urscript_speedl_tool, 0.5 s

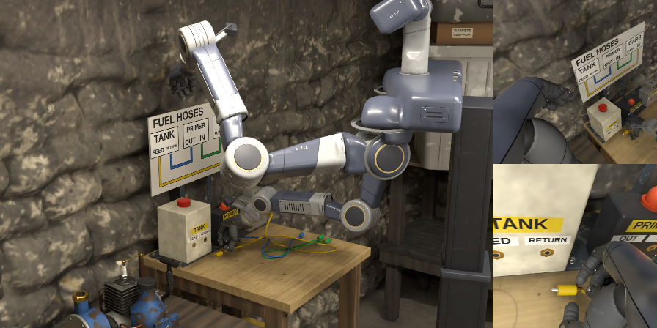R -77 878 2068, -35 92 -16, -41 1 91, 14, tips 17 27 106, 17 67 108, 7 44 74, -10 40 66, -21 39 59. L -110 324 1724, 25 89 38, 58 17 -79, 96, tips 15 12 123, 21 -106 124, 4 -106 125, -13 -107 122, -28 -104 102. Base. Camera 907, 0 28 96, 100 0 0

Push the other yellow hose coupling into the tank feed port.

speedl(in_tool([0.001, 0.019, 0.047, 0.00, 0.00, -0.01]), a=5) # right
rq_move(218) # right
set_thumb([0.000, 0.000, 0.000]) # right
set_index([0.000, 0.000, 0.000]) # right
set_middle([0.000, 0.000, 0.000]) # right
set_ring([0.000, 0.000, 0.000]) # right
set_little([0.000, 0.000, 0.000]) # right
speedl(in_tool([0.000, 0.000, 0.000, 0.00, 0.00, 0.00]), a=5) # left
rq_move(0) # left
set_thumb([0.000, 0.000, 0.000]) # left
set_index([0.000, 0.000, 0.000]) # left
set_middle([0.000, 0.000, 0.000]) # left
set_ring([0.000, 0.000, 0.000]) # left
set_little([0.000, 0.000, 0.000]) # left
set_base([0.000, 0.000, 0.000])
